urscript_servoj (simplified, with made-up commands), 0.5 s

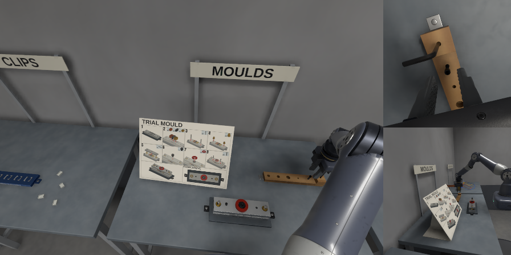R joints 26 65 55 0 60 -124, 592 -262 79, 0 1 -100, -99 -14 0, 32. Torso joints 586. Base. Camera 22 172 796, 70 17 -69, 24 -97 0
servoj([0.4597, 1.1411, 0.9623, 0.0076, 1.0402, -2.1727])
rq_move(182)
set_torso([0.586])
set_base([0.000, 0.000, 0.0000])

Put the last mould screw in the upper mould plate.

servoj([0.4572, 1.1375, 0.9695, 0.0072, 1.0354, -2.1697])
